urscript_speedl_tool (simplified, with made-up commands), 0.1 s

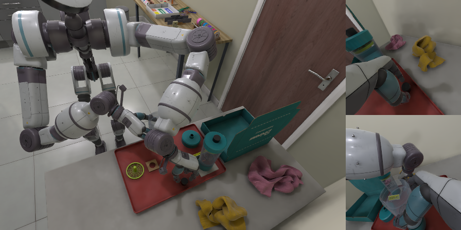R -7 676 525, 78 54 30, 36 -1 -93, 86, tips 22 3 153, 30 110 155, 6 108 155. L 128 790 347, 2 99 -17, -98 -1 -18, 22, tips 21 -28 153, 22 -87 155, 8 -55 93. Base. Camera 824, 7 74 67, 100 -9 0

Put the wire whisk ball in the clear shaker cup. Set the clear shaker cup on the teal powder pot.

right: speedl(in_tool([-0.024, 0.000, -0.036, 0.00, 0.00, 0.00]), a=5)
right: rq_move(32)
right: set_thumb([0.000, -0.049, 0.000])
right: set_index([0.000, 0.038, 0.000])
right: set_middle([0.000, 0.038, 0.000])
left: speedl(in_tool([-0.005, -0.004, 0.012, 0.00, 0.00, 0.00]), a=5)
left: rq_move(222)
left: set_thumb([0.000, 0.000, 0.000])
left: set_index([0.011, 0.025, 0.001])
left: set_middle([0.000, 0.000, 0.000])
set_base([0.000, 0.000, 0.00])
